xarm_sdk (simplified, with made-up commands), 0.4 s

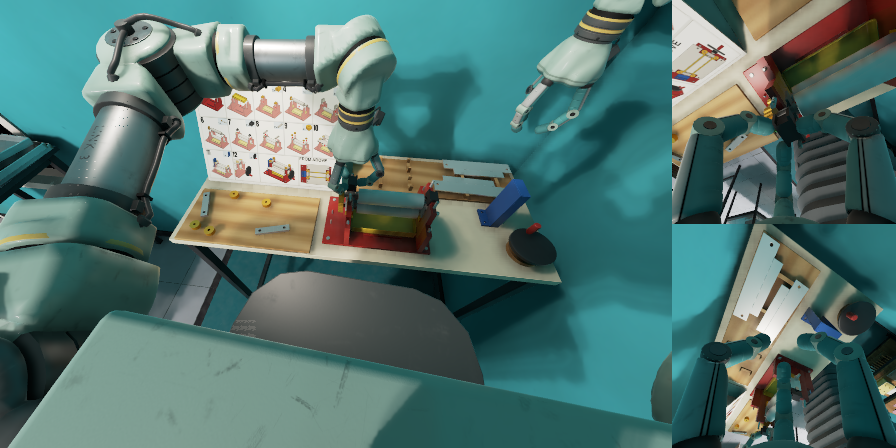R 623 -320 231, 0 0 -100, -100 -6 0, 36, tips 0 -26 147, 22 13 146, -23 13 147. L 456 46 146, 0 2 -100, 6 -100 -2, 26, tips 0 23 133, 17 -10 132, -17 -10 132. Base. Camera 97 12 511, 56 10 -83, 18 -98 0
right.set_servo_cartesian([622.7, -319.5, 231.0, -179.8, 0.2, -86.6])
right.set_gripper_position(217)
right.move_thumb(0.0, -26.2, 146.8)
right.move_index(22.4, 12.9, 146.5)
right.move_middle(-22.9, 13.0, 146.7)
left.set_servo_cartesian([455.8, 46.3, 146.0, -178.8, -0.4, 3.6])
left.set_gripper_position(155)
left.move_thumb(0.0, 23.0, 132.5)
left.move_index(17.3, -10.0, 132.5)
left.move_middle(-17.2, -10.1, 132.3)
base.move(0.0, 0.0, 0.0)

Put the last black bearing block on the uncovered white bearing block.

right.set_servo_cartesian([622.7, -319.4, 231.0, -179.8, 0.1, -86.6])
right.set_gripper_position(220)
right.move_thumb(0.0, -26.9, 147.0)
right.move_index(22.7, 13.0, 146.6)
right.move_middle(-23.0, 13.0, 146.9)
left.set_servo_cartesian([454.6, 47.6, 145.7, -178.8, -0.4, 3.6])
left.set_gripper_position(136)
left.move_thumb(0.0, 20.9, 131.6)
left.move_index(17.1, -9.3, 131.5)
left.move_middle(-16.0, -7.7, 131.4)
base.move(0.1, 0.0, 0.0)
